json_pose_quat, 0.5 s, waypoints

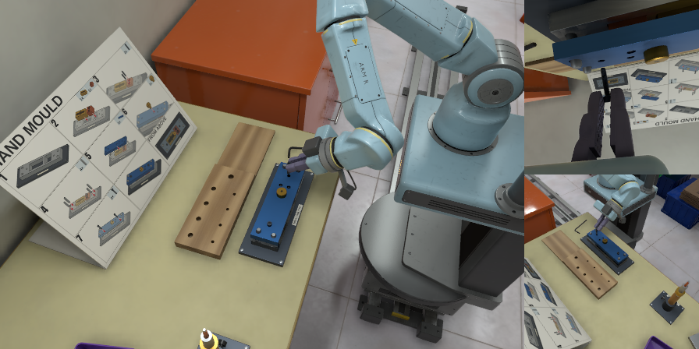R 414 298 833, 77 0 -64, 0 100 0, 8. Camera 289 852 1520, 21 -58 -79, -95 -33 -1
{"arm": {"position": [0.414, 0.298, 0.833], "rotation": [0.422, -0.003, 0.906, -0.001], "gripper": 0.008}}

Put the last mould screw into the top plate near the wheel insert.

{"arm": {"position": [0.414, 0.297, 0.825], "rotation": [0.422, -0.002, 0.907, -0.001], "gripper": 0.000}}
